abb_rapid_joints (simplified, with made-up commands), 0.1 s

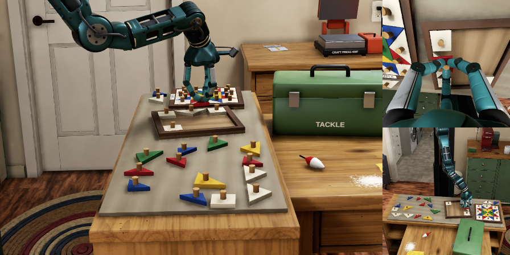R joints -24 26 76 28 -72 135, 513 245 973, 0 0 -100, -39 -92 0, 8, tips 0 -11 152, 10 6 152, -12 7 152. Torso joints 845. Base. Camera 524 -1511 1407, -3 96 -29, 100 2 -3
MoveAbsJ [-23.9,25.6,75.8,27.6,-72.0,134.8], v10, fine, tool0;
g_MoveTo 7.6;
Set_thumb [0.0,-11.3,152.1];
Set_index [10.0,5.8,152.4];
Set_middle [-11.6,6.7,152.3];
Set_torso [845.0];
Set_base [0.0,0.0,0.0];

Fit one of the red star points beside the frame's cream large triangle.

MoveAbsJ [-24.0,25.1,73.5,27.1,-68.0,136.1], v100, fine, tool0;
g_MoveTo 0.0;
Set_thumb [0.0,-6.1,149.6];
Set_index [2.2,1.2,147.9];
Set_middle [-3.7,2.1,147.8];
Set_base [0.1,0.0,0.0];
